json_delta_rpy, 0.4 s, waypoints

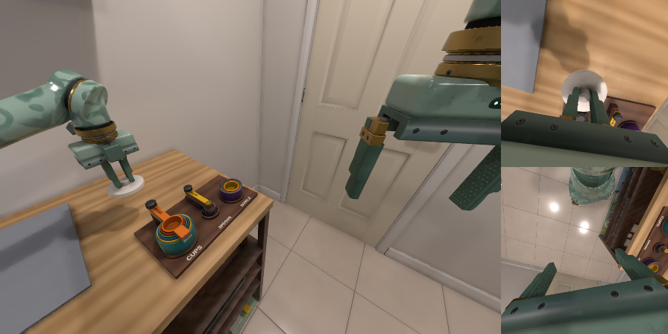R 384 -150 278, 0 0 -100, 0 100 0, 110. L 501 400 138, 0 1 -100, 90 -44 -1, 20. Base. Camera 207 14 413, 82 13 -55, 15 -99 0

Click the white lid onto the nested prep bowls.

{"right": {"position": {"x": -0.4, "y": 0.1, "z": 0.1}, "rotation": {"roll": 0.0, "pitch": -0.1, "yaw": 0.0}}, "left": {"position": {"x": 56.6, "y": -135.1, "z": -6.0}, "rotation": {"roll": -0.4, "pitch": -0.1, "yaw": 0.0}, "grip": 0.00}, "base": {"forward": -0.1, "left": -0.1, "turn_left": 0.0}}
